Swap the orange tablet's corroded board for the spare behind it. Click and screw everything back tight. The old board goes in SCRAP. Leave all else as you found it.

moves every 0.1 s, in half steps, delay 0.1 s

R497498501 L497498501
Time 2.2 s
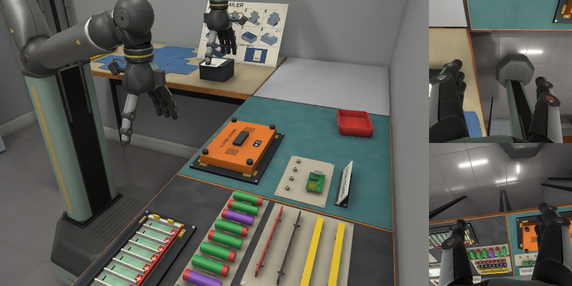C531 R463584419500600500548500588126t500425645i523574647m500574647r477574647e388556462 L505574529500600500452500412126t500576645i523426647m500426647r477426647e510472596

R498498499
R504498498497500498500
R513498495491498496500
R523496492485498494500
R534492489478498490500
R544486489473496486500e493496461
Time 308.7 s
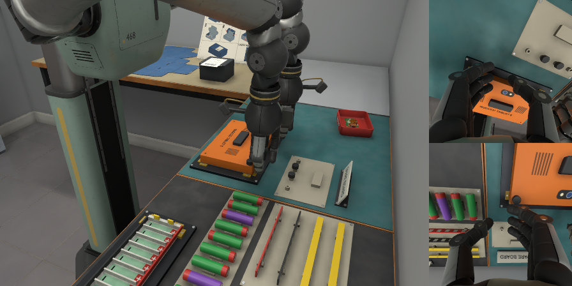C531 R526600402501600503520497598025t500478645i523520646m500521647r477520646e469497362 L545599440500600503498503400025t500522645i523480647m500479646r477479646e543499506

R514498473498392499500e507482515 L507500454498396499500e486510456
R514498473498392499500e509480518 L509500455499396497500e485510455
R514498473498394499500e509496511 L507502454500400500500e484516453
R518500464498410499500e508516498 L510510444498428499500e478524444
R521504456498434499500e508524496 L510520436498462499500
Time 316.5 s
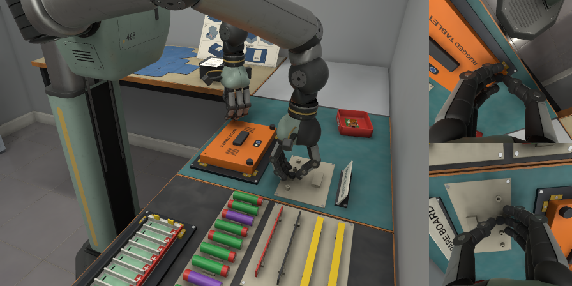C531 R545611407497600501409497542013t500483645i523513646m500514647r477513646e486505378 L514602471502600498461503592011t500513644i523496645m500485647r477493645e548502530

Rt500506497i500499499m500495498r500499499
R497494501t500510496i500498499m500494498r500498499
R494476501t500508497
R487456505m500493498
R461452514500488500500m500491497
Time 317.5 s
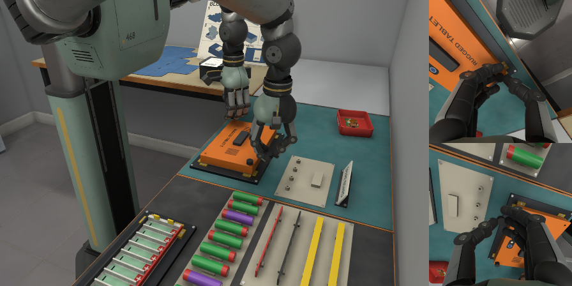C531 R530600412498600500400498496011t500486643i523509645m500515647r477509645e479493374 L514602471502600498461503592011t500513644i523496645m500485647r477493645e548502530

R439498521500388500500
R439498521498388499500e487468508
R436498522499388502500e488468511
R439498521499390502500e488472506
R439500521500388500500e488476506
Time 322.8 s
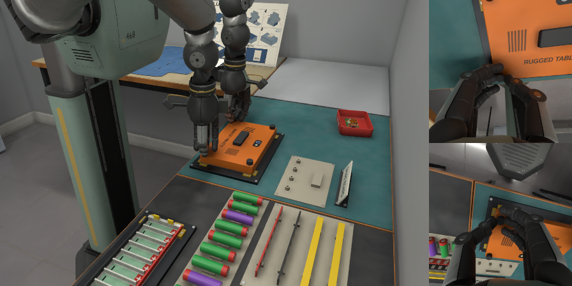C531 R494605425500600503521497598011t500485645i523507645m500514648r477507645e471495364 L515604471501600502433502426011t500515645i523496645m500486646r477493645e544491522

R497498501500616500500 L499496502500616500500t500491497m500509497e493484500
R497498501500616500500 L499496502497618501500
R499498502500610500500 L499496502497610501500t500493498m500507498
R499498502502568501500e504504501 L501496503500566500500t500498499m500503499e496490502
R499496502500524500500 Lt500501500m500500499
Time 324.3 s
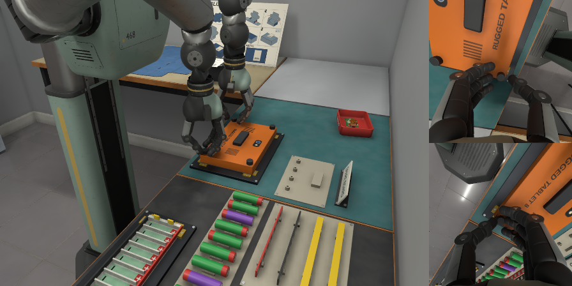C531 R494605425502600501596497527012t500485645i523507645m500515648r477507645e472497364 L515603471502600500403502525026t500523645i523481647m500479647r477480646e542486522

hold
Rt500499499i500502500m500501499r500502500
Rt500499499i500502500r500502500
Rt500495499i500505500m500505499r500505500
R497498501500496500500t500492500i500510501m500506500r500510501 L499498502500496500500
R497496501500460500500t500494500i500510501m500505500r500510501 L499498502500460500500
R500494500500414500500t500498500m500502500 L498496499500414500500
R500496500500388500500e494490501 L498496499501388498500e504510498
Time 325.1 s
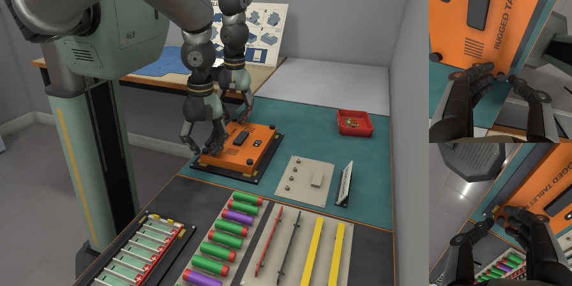C531 R493605425502600501592498540025t500478645i523516646m500521647r477516646e471497364 L515603471502600500401502512025t500523645i523480647m500480647r477480646e542487523

R497498501498382499500 L499498502501382498500
R497498501499382497500e499488504 L499500502501382498500e504512501
R499498502500384500500i500501500r500501500 L497500501500384500500
R499498502500382500500 L497498501501384498500
R499500502498382499500e503488509 L500498500501382498500e508514506
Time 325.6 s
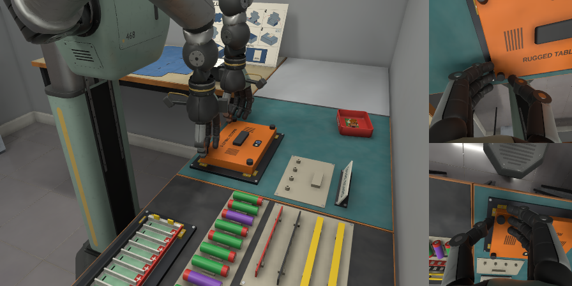C531 R494604425500600503508497600026t500478645i523520646m500521647r477520646e471494364 L515603471501600502443502418025t500523645i523480647m500480647r477480646e544490523

R500500500499384497500 L500498500500382500500
R500498500498382499500e507486515 L499498502500382500500
R499498502500382500500 L499500502501384498500
R498498503500382500500e507484517 L499500502503384499500e506512509
R499498502498382499500 L499498502502382501500
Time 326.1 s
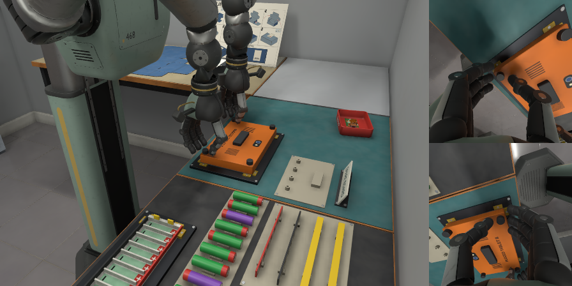C531 R494604425497600502413497550026t500478645i523520646m500521647r477520646e472491367 L515603471498600502549503413025t500523645i523480647m500480647r477480646e546495526

R499498502499382497500 L497498501501382498500
R499500502501382498500e504486515 L497500501501382498500e505514511
R497500501500384500500 L499500502501384498500
R497498501498382499500 L499498502501382498500
R497498501498384499500e503486514 L497498501500384500500e505512511
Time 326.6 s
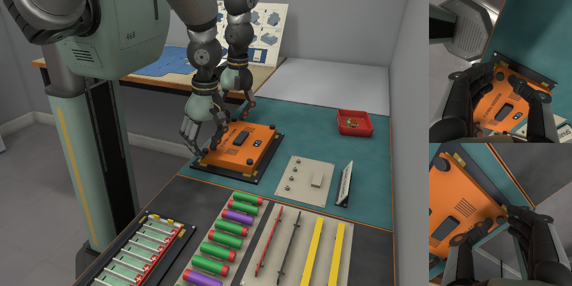C531 R494604425497600499418497443026t500478645i523520646m500521647r477520646e474486372 L515603471497600500600503507025t500523645i523480647m500480647r477480646e547499529

R499498502500384500500 L499498502500384500500
R498498503501384498500m500498499e499486509 L499498502501384498500t500499500i500501500m500502500r500501500
R497500501501382498500t500504500i500497500m500494499r500496500 L497500501503382499500t500495500i500505500m500505500r500504500
R496498499498382499500i500496500 L496500499502382501500m500505500r500505500e503510499
R497500501498382499500t500504500m500495500r500496500 L497500501500382500500t500495500i500505500m500506500r500505500
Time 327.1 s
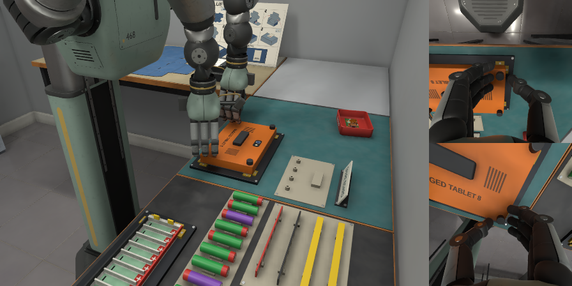C531 R494604425500600498515498401023t500478645i523520646m500519647r477520646e474482375 L515603471498600498537502593023t500522645i523481647m500481647r477481647e548502531

R497502501500386500500t500504500i500496500m500496500r500496500e497490505 L499500502501386498500t500495500i500505500m500506500r500505500
R497502501500422500500t500504500i500496500m500496500r500496500 L497502501501422498500t500495500i500505500m500506500r500505500
R497500501500470500500t500504500i500496500m500501500r500496500 L497502501500470500500t500495500i500505500m500500499r500505500
R499500502t500504500i500496500m500501500r500496500 L497500501500494500500t500500499i500505500r500505500
R499500502500500500500t500499500i500496500r500496500 Lt500500499i500506500r500505500
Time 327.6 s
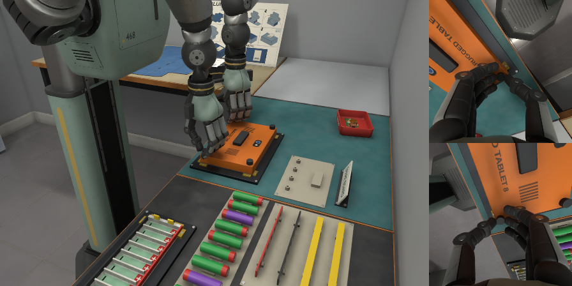C531 R494605425502600498581498441013t500484645i523514646m500515647r477514646e473480377 L515604471500600498460502592012t500516645i523489647m500486648r477488647e549504530

Ri500496500r500496500 Li500506500r500505500
Ri500496500r500496500 Lt500499500i500501500r500501500
Ri500496500r500496500 Lt500495499i500501499m500502500r500501499
R497498501500502500500i500496500r500496500 L499498502500502500500t500491497i500502498m500504499r500502498
R497498501500506500500i500496500r500496500 L499498502500508500500t500490496i500503498m500505498r500503498
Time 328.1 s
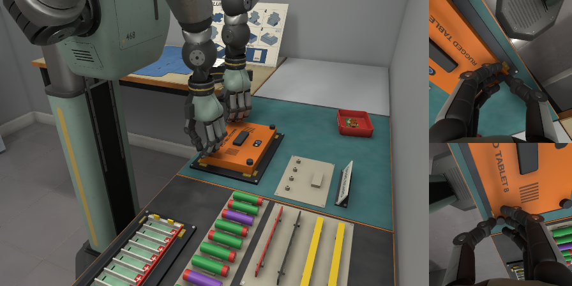C531 R494605425502600498581498441015t500483645i523508646m500516647r477508646e473480377 L515604471500600498460502592013t500516645i523494647m500485647r477493646e549504530

R499498502500542500500t500504499i500500499m500497499r500499500 L498498499498542499500m500506498e499494502
R500500500500586500500t500507498i500499499m500495499r500499499 L498498499498584499500i500502499m500507498
R498500499500608500500t500510496i500498498m500494498r500498498 L498498499499608502500t500492497r500501500e498490503
R498498499500614500500t500508497i500498499 L498498499499616502500
R498498499500618500500t500508497i500498499m500494498r500498499e503512492 L498498499500618500500
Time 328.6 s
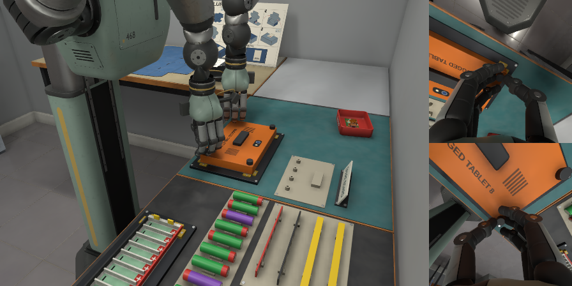C531 R494605426500600498539498408012t500485644i523505645m500515647r477504645e474482376 L515604471499600498513502599011t500514644i523497645m500485647r477496645e548503531

R498498499500618500500 L498498499500618500500
R498498499500618500500i500499500e500512490 L497498498499618502500m500508497e496488495
R498498499500618500500 L497498498499616502500
R497498498500616500500 L497498501498616499500
R497498498502616501500e496514485 L497498501498618499500e495484489
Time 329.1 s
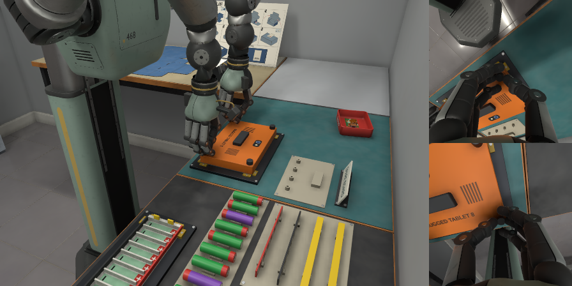C531 R494605426498600498433497425012t500486644i523503645m500515647r477502644e474486373 L515604471497600500595503531011t500513644i523498644m500485647r477496645e548500529

R496498499502618501500 L497498501499620502500
R496498499500618500500m500493498 L497498501500618500500
R496498499499618502500e496516485 L496498502500616500500e493482485
R496498499501618503500 L496498502500618500500
R496498499502618501500e492514487 L498498503499618502500
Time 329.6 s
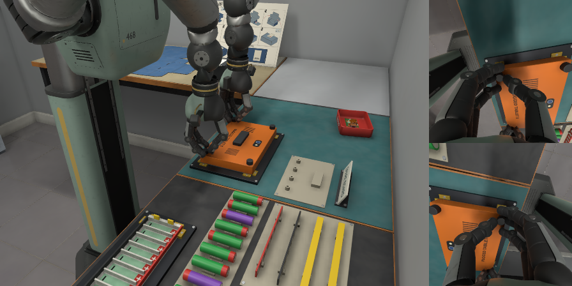C531 R494605425497600501404497527012t500486644i523503645m500515647r477502644e473490369 L515604470497600502569503428011t500513644i523498644m500485647r477496645e546496526

R497498501500618500500 L498498503497618501500
R496498502500616500500 L498498503498616499500e494482491
R496498502500618500500 L499498504498618499500
R496498502502618501500e497512491 L501498503500618500500e493484493
R498498503502616501500 L501498503500616500500
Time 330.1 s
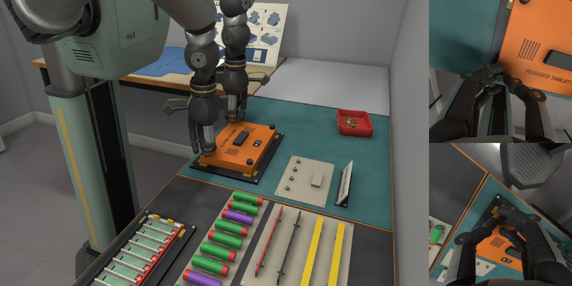C531 R494605425500600503483497598011t500486644i523503645m500515647r477502644e471494365 L515604470500600502465502406011t500513644i523498644m500485647r477496645e544492523

R498498503500618500500m500492497 L501498503497618501500
R499498502500618500500e501510498 L501498503497618501500e493486503
R499498502502618501500 L502498501498618499500
R499498502502616501500t500506498m500493498e503508499 L502498501498616499500t500494498m500507498
R501498503500578500500t500503499m500497499 L502498501500578500500t500497499m500503499
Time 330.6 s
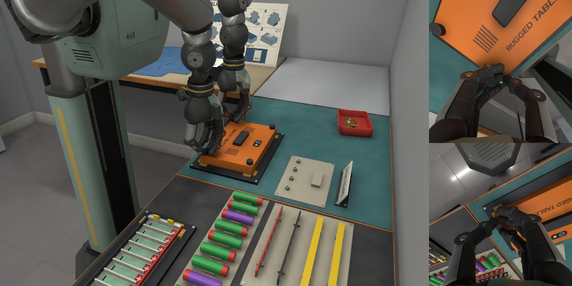C531 R493605425502600502581497559011t500486644i523503645m500515647r477502644e471497363 L514604471502600501401502490011t500513644i523498644m500485647r477496645e543488522

Rt500499500m500501500 L502498501500528500500t500501500m500499500
R500498500500506500500i500501500r500501500 Li500499500r500499500
Ri500502500m500501500r500502500 Li500498500m500499500r500498500
Rt500499500m500501500 L500498500t500500499m500499500
Rt500498500i500503500m500503500r500503500 Lt500502499i500497500m500497500r500497500
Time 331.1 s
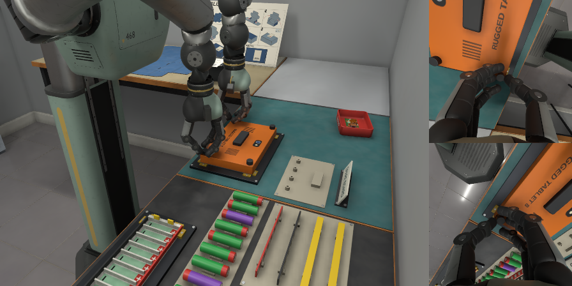C531 R494605425502600501596497527015t500484645i523504645m500517647r477503644e471498363 L515604471502600500403502524014t500516645i523497644m500484647r477496645e542487522

Rt500494500i500508501m500506500r500508501 Lt500506500i500492501m500494500r500492501
R499498502500484500500t500492500i500514502r500514502 L499498502500486500500t500509500i500486502m500494500r500487502
R499496502500440500500t500494500m500502500r500513502 L497496501500442500500t500507501i500487502m500496500r500488502
R497494501498400499500t500497500i500508501m500499499r500509501e496490502 L497496501500402500500t500502500i500491501m500499500r500492501e503506499
R497496501498384499500t500501500i500504500 L498496499501384498500t500499500m500501500r500496500
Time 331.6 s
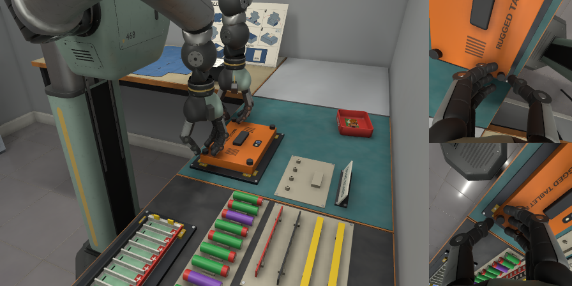C531 R494604425502600502589498546027t500478645i523516646m500522647r477516646e471497363 L515603471502600500400502505028t500523645i523484646m500478647r477484646e543488523

R499498502500382500500t500501500r500502500e498490503 L498498499501382498500i500498500m500502500
R499500502500384500500 L499500502501382498500r500499500
R500498500498382499500r500501500e501488506 L499500502500382500500i500499500e507514505
R499498502498382499500 L499498502500384500500
R499498502500384500500e505488511 L499498502501384498500
